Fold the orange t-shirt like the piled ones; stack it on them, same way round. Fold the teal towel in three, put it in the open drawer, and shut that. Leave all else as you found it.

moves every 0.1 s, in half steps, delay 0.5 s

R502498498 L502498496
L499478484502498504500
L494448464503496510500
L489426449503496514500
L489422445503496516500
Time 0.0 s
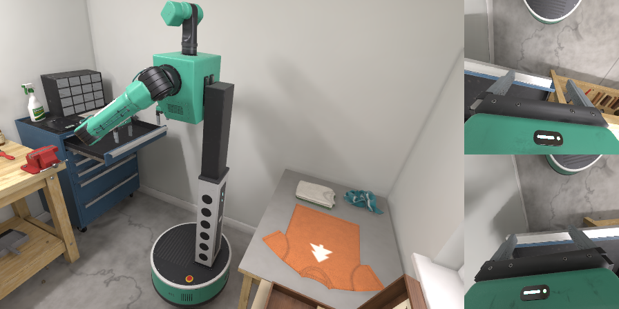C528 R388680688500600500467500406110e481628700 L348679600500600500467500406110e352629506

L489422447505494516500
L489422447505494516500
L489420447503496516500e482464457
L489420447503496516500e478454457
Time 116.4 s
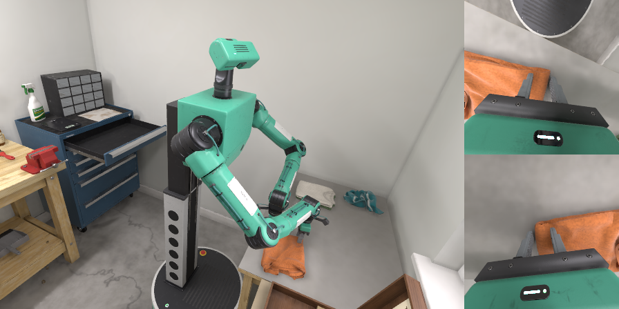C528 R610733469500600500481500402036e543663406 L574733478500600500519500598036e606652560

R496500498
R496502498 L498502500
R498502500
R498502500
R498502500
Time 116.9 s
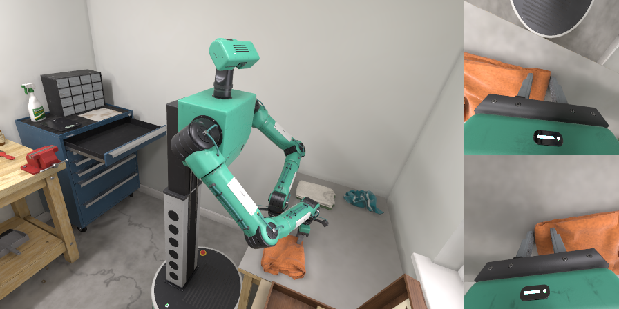C528 R610735470500600500481500402036e543663407 L574734478500600500519500598036e606653560

L498502500
R498502500
hold
R498502500 L498500498
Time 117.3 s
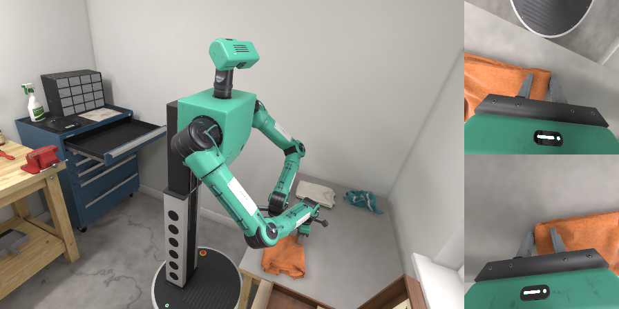C528 R610736470500600500481500402036e543664407 L574735478500600500519500598036e606653560

L498502498
R498504500
hold
hold
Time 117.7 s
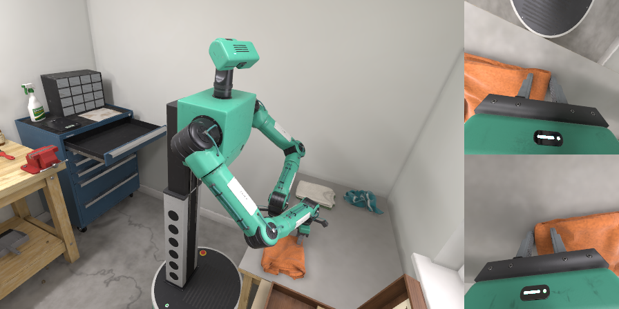C528 R610736470500600500481500402036e543664408 L574735478500600500519500598036e605653560

hold
R498502500500500500464 L498500500500498500490
L498502500500498500490
L498502500500500500490
L498502502500500500490
R496506498 L498502502500500500490
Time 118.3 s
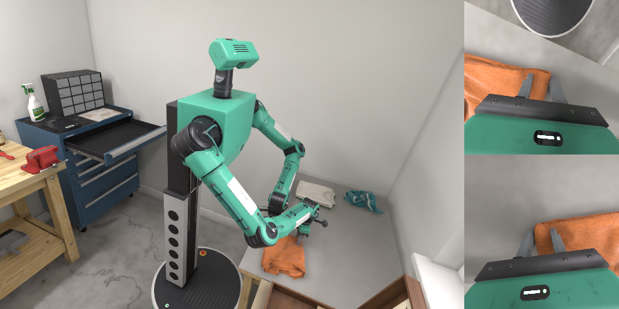C528 R610736470500600499481499402036e543664408 L574735477500600500519500598036e605653560

L498502502502500500491
R496504500 L498502502502500500493
L498502502500500500495
hold
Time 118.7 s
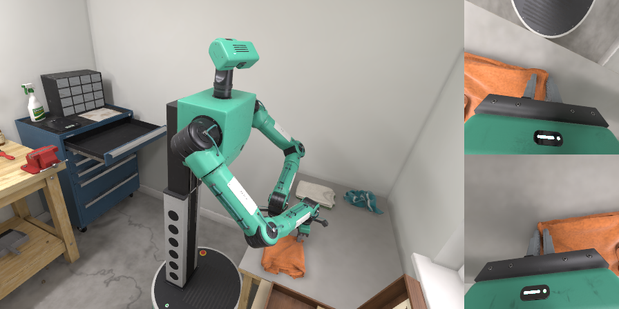C528 R610736470500600499481499402006e543663408 L574735477500600499518501598022e605653560

hold
R496504498
L498504500
hold
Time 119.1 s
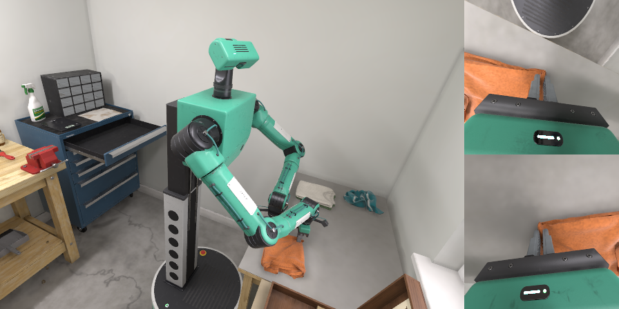C528 R610736470500600499481499402006e543663408 L574735477500600500518500598009e605654560

L498502502
R498504500
hold
hold
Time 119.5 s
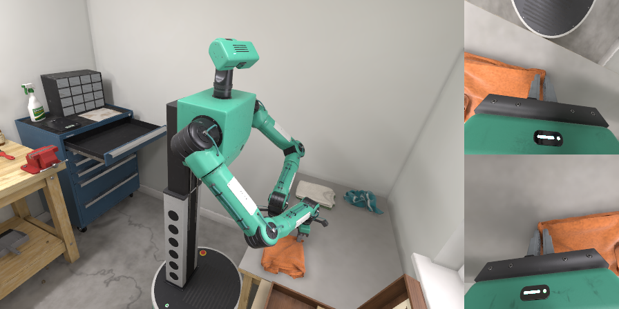C528 R610736469500600499481499402006e543663408 L574735477500600499518501598008e605654560

R496502500 L498500500
R496490500502500500500 L498488500504502498500
R498478500504502500500 L498476502
R498468500504502498500 L496466500504502500500
R498462502504502498500 L496462500506502500500
R500458502504502498500 L496458500
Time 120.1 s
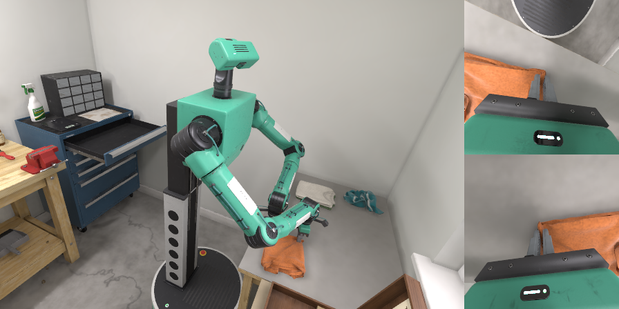C528 R610736470500600499481499402006e543663408 L574735477500600499518501598008e605654560

R502456502504502500500 L500456500504502498500
R502452502504500500500 L500452502506502498500e517478491
R502448502504500500500 L500448502e519474489
R502446502504502498500 L502444504504500498500
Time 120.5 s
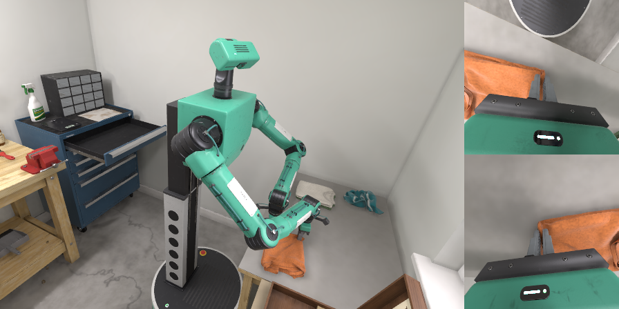C528 R610732470500600501480501402006e543663405 L574731478501600501520499598008e606652560

R502444506504502498500 L504442506506500498500
R504438506504500498500 L504438506506502500500
R506436506506500500500 L506436506506502500500
R506436502506502500500 L508434508506502498500
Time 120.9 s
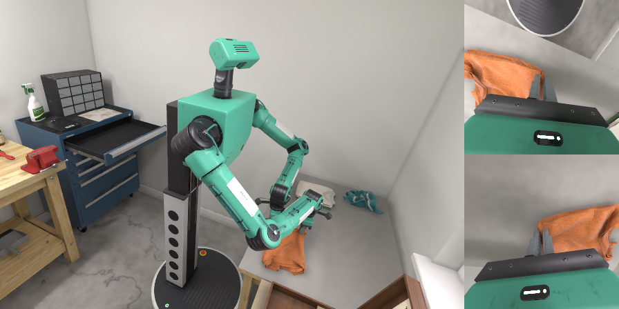C528 R611721470501600505479505402006e544661403 L574720478501600505521495598008e609649558

R506436502506506498500 L508436508506504498500e520464493
R506434500504508498500 L510436509506508498500e520460493
R508436500504510498500 L512436507506510498500e518462493
R510438501504510498500 L514438509506510498500e516464497
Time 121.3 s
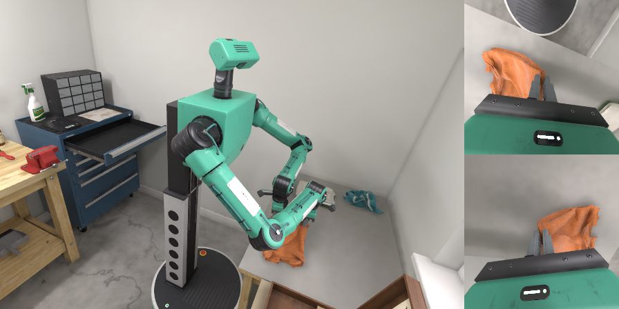C528 R612709471502600508479508403006e546658400 L576708479502600508522492597008e612644558

R510442499506510498500 L514442509506510498500e516464499
R510446499506510498500 L514446509506510498500
R510450497504510498500 L514450509504510498500
R510452497504508498500 L514454509504508498500e516452499
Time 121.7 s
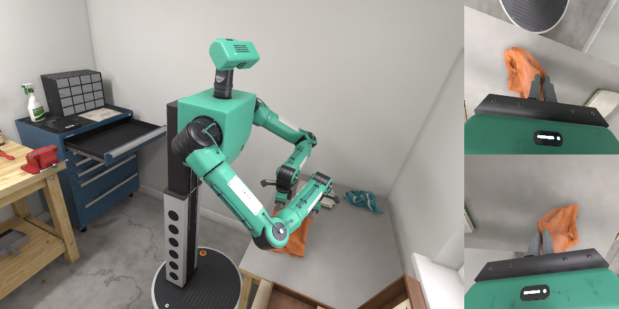C528 R613695472503599512474512404006e548654399 L578694481504599512526487596008e616636557

R510454499504508498500 L514458509504508498500e520438497
R510460499502506500500 L514460507504506498500e516448501
R510464497502506500500 L512462507504506500500e508466502
R508466496502506498500 L512466507504506500500e510458503
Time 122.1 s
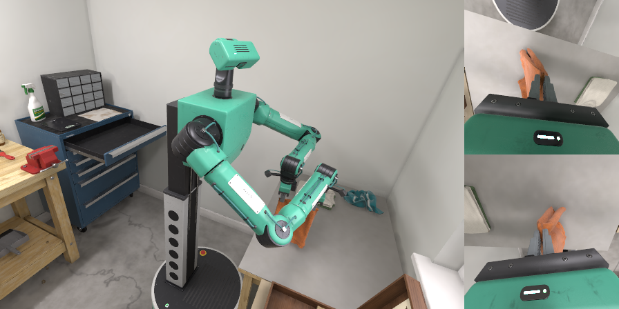C528 R616685472505599515468516407006e550651398 L581683483505599515532484593008e620629556

R506470496504506498500 L510470505504506498500e514444501
R504478496 L506480502
hold
hold
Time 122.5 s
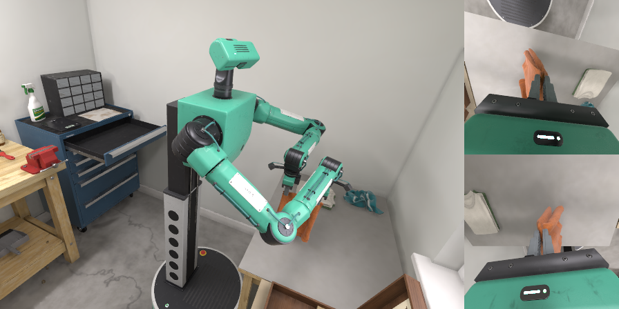C528 R619674471507598517463518409006e553648398 L585673485508598517537481591008e623618557

hold
hold
R496498500
hold
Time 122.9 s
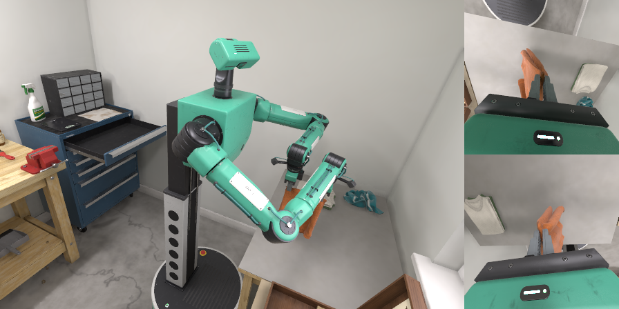C528 R621669471508598519460520411006e554646398 L587668486509598519540479589008e625609556

hold
hold
hold
hold
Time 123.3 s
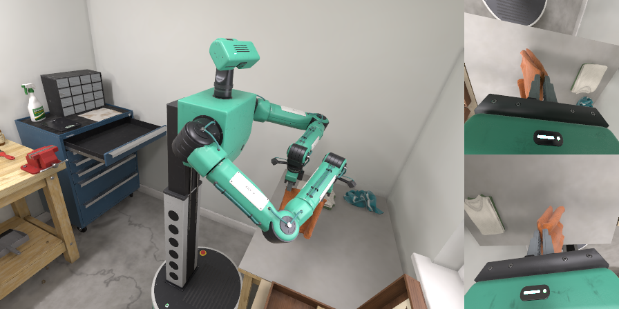C528 R621669471508598519460520411006e554646398 L587669486509598519540479589008e625609557

hold
hold
hold
hold
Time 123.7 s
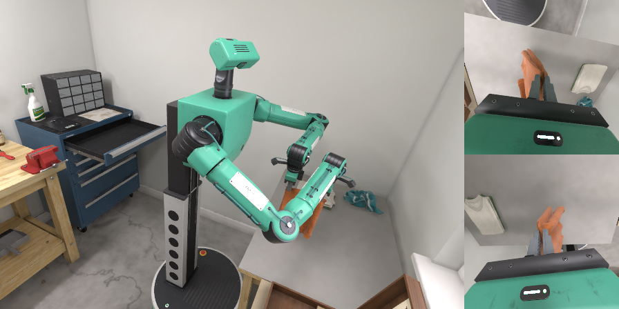C528 R621669471508598519460520411006e554646398 L587669486509598519540479589008e625609557

hold
R503496490500508498500 L508496500500508500500
R507494482502516498500 L520494501500514498500
R509494478502518498500 L526492501502518498500
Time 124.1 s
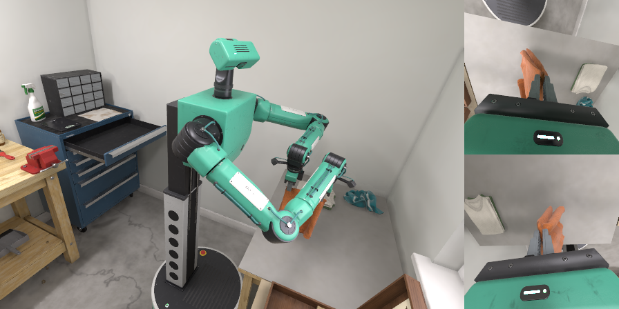C528 R621669471508598519460520411006e554646398 L587669486509598519540479589008e625609557

R509492478502518498500 L526492499502518498500
R511492479502520498500 L526494499502520498500
R511492477502520496500 L528494500502520498500
R511492475500520496500 L530494498502520496500
R511492475502522498500 L530492496502522496500
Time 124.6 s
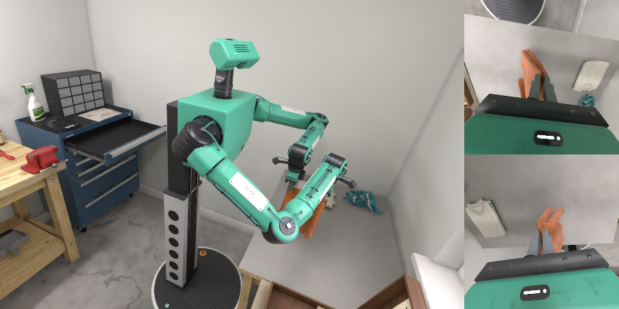C528 R622669469510598519455521413006e554646397 L589668486510598519544479587008e625608558

R514492473502524498500 L532492496502524496500
R514492471502526496500 L536492494502524496500
R514492471502526496500 L540492492502526498500
R514492469502528496500 L540492492502528498500
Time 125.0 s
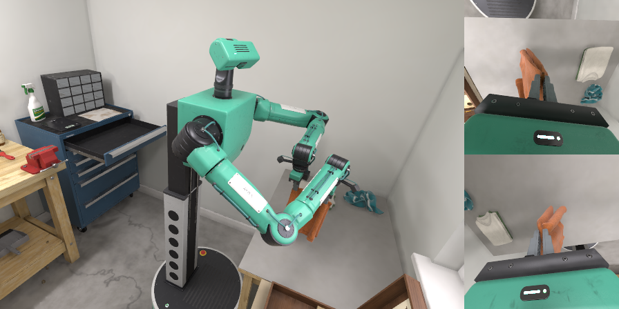C528 R625668464514597518444523420006e553646395 L596667486514597518556477579008e625606560

R516492467502530496500 L545492490502530496500e502478508
R518492467502530496500 L547492487502530496500
R518492465502532496500 L549490485502532496500
R520490465502532496500 L551492485502532496500
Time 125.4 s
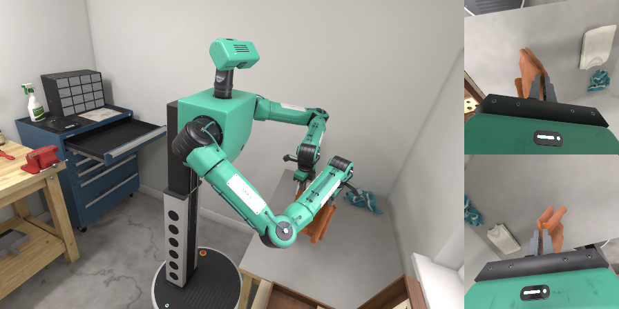C528 R628666459519597517432525432006e551646393 L603666485519597517568474569008e625603561

R518492465504534496500 L553494483502534496500
R520492465504534496500 L555494481502534496500
R520494463502534496500 L557492477502534494500
R520494463500536494500 L557494475500536494500e500488496
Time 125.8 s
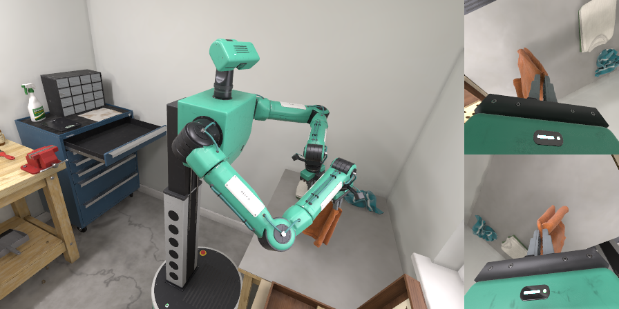C528 R632665452525596514419528448006e550647391 L614665483524596514581472552008e625599563

R520494463498536494500 L556494473500536496500e500490496
R518494463498536496500e504500508 L558494471498536496500e500492496
R518494463498536496500 L556496467498536496500
R518494465498536496500 L558496463498536494500
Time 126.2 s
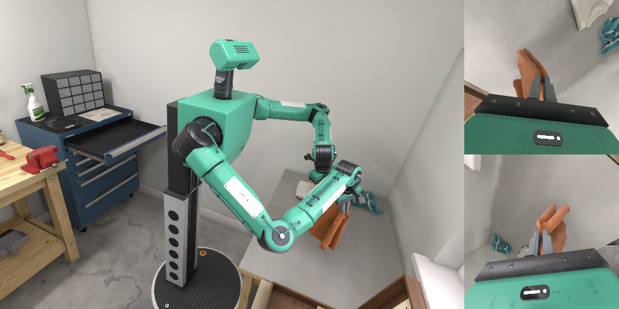C528 R636664444530595510410531470006e549648390 L625664479529595509590469530008e625597564

R520490465498534496500 L556492461498534494500
R516494467498534496500 L554494461498534496500
R514496469498532496500 L552494461498532496500
R514494471498532494500 L550496459498530496500
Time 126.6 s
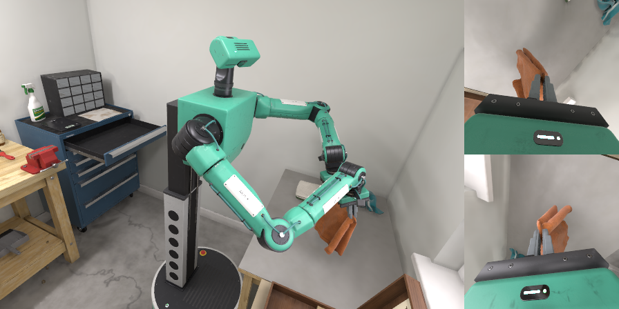C528 R641663437534594502406534491006e549647390 L637662474533594503594467509007e625594564

R514496471498530496500 L546496459498530496500e504502470
R514496473500528496500 L546496461498528496500e504498470
R511496477500526496500 L544496460498528496500
R511494477498526496500 L540496460498526496500
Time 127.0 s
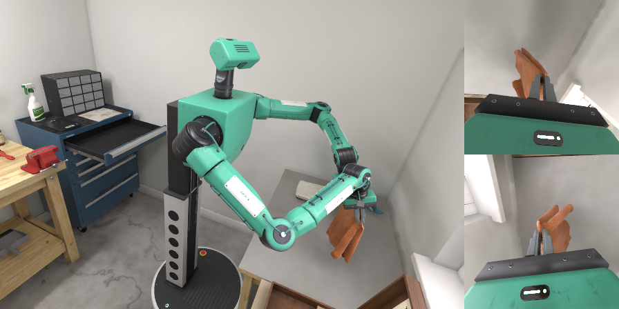C528 R646662429536593491409537518006e551646392 L651662466535593492591464482007e626595561

R511492479498526496500 L538496462498524498500
R509496480500524498500 L536496464498522498500
R507498480500522498500 L534496466498522496500
R507498482500520498500 L532498468498520496500
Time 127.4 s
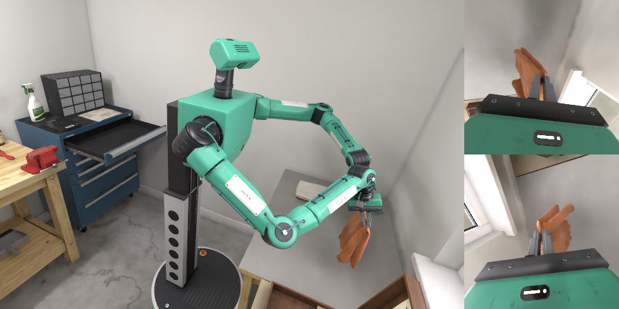C528 R649662423536592482416540537006e552646393 L662662457535592483584461463007e626595556

R507498484498518496500 L530498468498520498500
R507496484498518496500 L530496468498518498500e498508458
R505496484500518498500 L530496470498518496500e498506458
R505496486500518498500 L526496471498516496500
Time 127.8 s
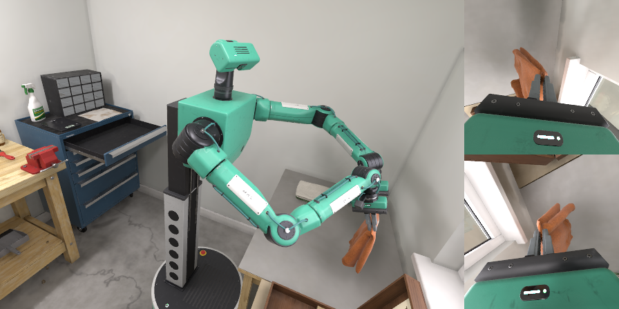C528 R652661418533591475425542552006e555645395 L672661449533591476576460448007e627596550

R500500492 L513500483500510498500
L504496494
hold
hold
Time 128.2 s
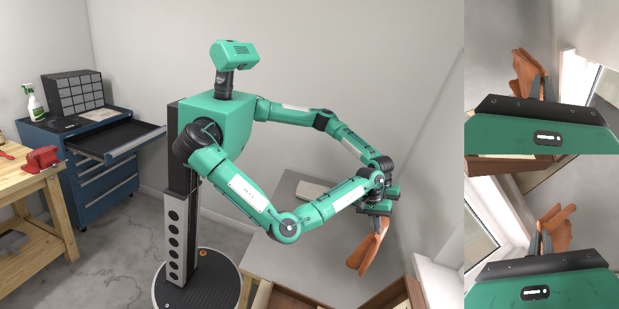C528 R654661415532590471433543560006e556643397 L678661443530591471568458439007e626598543

hold
R498498498
hold
Le496524496
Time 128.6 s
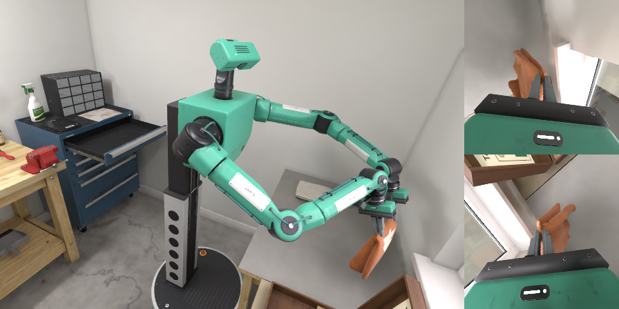C528 R656661413530590468439544566006e557642398 L683661438529590468561457434007e626599538

Le494550496
L496498500e490566495
Le489568489
Le487564485
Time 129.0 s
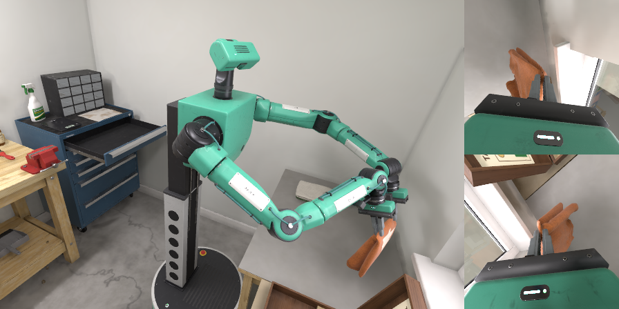C528 R655661413530590468439544566006e557642398 L683661438529590468561457434007e626599539

Le483566481
Le479568477
Le477564473
L496500500e476560469
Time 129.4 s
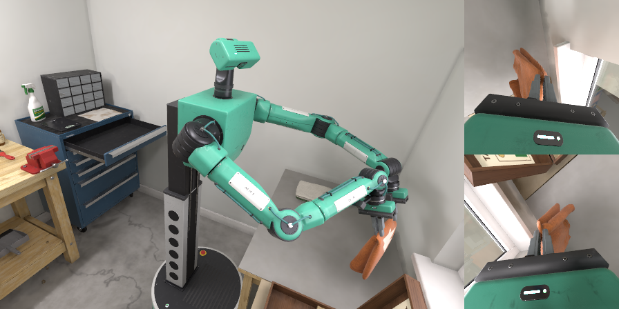C528 R655661413530590468439544566006e557642398 L683661438529590468561457434007e625607539

Le474556466
Le472552462
Le470548458
Le469546454
